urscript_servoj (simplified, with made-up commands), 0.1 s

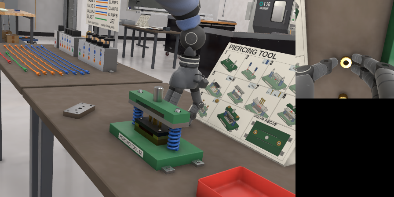R joints 105 18 -121 70 -69 22 -47, 953 -142 21, 0 1 -100, -99 -15 0, 34, tips 0 -29 176, 15 27 177, -15 27 177. Torso joints 673. Base. Camera 427 -1002 360, 41 87 -27, 91 -40 10
servoj([1.8311, 0.3137, -2.1137, 1.2150, -1.2112, 0.3910, -0.8133])
rq_move(198)
set_thumb([0.000, -0.029, 0.176])
set_index([0.015, 0.027, 0.177])
set_middle([-0.015, 0.027, 0.177])
set_torso([0.673])
set_base([0.000, 0.000, 0.0000])

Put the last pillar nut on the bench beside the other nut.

servoj([1.8329, 0.3135, -2.1139, 1.2156, -1.2138, 0.3931, -0.8156])
rq_move(183)
set_thumb([0.000, -0.034, 0.177])
set_index([0.015, 0.033, 0.178])
set_middle([-0.015, 0.032, 0.178])
set_base([0.000, 0.000, 0.0002])
